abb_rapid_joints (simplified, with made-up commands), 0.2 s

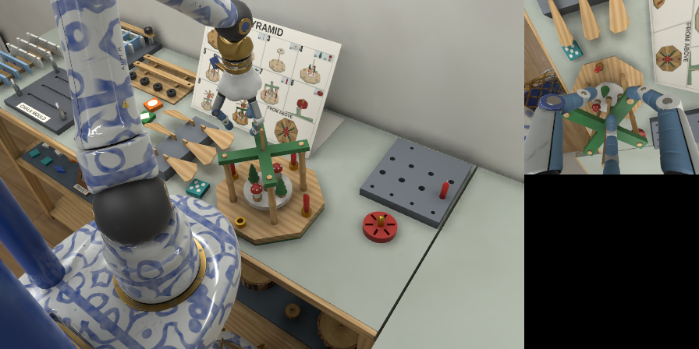R joints -55 29 -46 117 31 46 35, 442 120 195, 0 2 -100, 71 -70 -2, 50, tips 0 -33 146, 29 16 146, -29 17 146. Torso joints 566. Base. Camera -153 -446 879, 52 46 -72, 60 -80 -8
MoveAbsJ [-54.7,28.9,-46.2,117.0,30.9,46.3,34.7], v10, fine, tool0;
g_MoveTo 49.8;
Set_thumb [0.0,-32.5,146.4];
Set_index [28.6,16.3,146.3];
Set_middle [-28.8,16.7,146.3];
Set_torso [565.6];
Set_base [0.0,0.0,0.0];

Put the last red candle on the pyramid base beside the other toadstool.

MoveAbsJ [-48.2,30.7,-47.2,111.4,30.3,50.9,29.7], v300, fine, tool0;
Set_thumb [0.0,-32.7,146.1];
Set_index [28.6,16.5,146.3];
Set_middle [-29.0,16.7,146.3];
